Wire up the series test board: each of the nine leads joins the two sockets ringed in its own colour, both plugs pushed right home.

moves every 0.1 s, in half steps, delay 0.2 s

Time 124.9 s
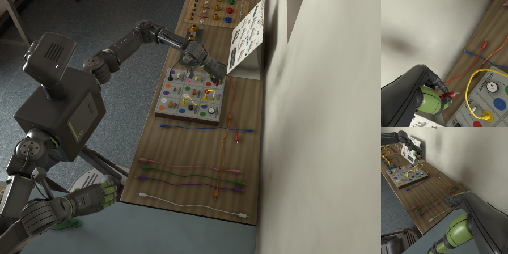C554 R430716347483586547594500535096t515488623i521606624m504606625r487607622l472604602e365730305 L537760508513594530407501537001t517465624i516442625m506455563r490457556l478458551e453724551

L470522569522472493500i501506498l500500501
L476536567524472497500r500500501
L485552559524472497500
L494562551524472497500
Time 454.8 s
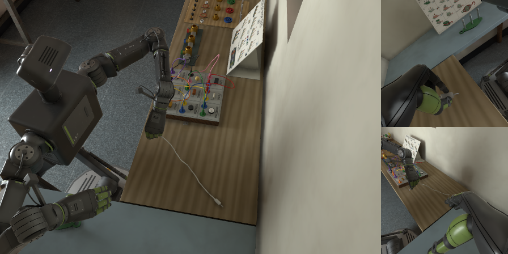C554 R426717343483586547594500534096t515488623i521606624m504606625r487607622l472604602e362731301 L463772439491600502525500597001t515464624i516443626m507455563r490457556l478458551e463721535

L507474602492504472500
L509480603492504472500
L509486603494504471500
L507494602492504472500e370542537
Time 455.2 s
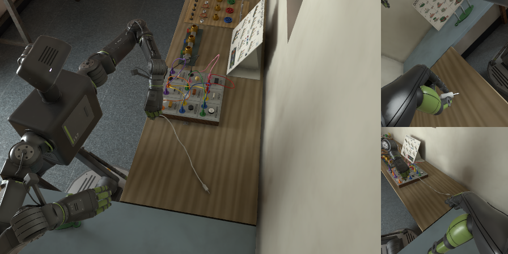C554 R426717343483586547594500534096t515488623i521606624m504606625r487607622l472604602e362731301 L466765464517598495528500596001t515464624i516443626m507455563r490457556l478458551e433727557

L509502603491504470500
L510516602491504470500
L508528599492502472500
L508542587492502472500
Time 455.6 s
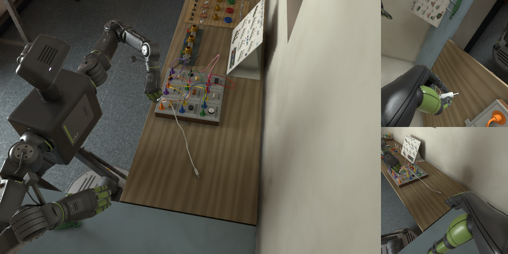C554 R426716343483586547594500534096t515488623i521606624m504606625r487607622l472604602e362730301 L468764486539591487531500595000t515464624i516443626m507455563r490457556l478458551e403737562

L508552576493504474500e416544482
L505558561494504475500e432544479
L504556544494502480500e447540479
L503552531495502482500t502485495i502513495m500500499l500500499
